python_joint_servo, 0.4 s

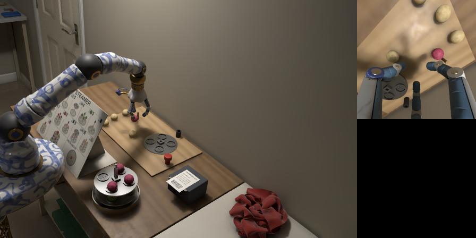R joints 11 52 31 71 -25 61 1, 643 76 962, 4 5 -100, 94 35 6, 50, tips 0 -33 146, 28 16 146, -29 16 147. Torso joints 577. Base. Camera -189 -1107 1861, 58 62 -53, 76 -64 9
arm.servo_j([0.191, 0.901, 0.548, 1.235, -0.438, 1.072, 0.012])
arm.gripper.move(0.050)
arm.move_thumb(0.000, -0.033, 0.146)
arm.move_index(0.028, 0.016, 0.146)
arm.move_middle(-0.029, 0.016, 0.147)
torso.move(0.577)
base.move(0.000, 0.000, 0.000)

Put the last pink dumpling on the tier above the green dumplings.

arm.servo_j([0.001, 1.052, 0.502, 0.970, -0.468, 1.162, 0.079])
arm.gripper.move(0.049)
arm.move_middle(-0.028, 0.016, 0.147)
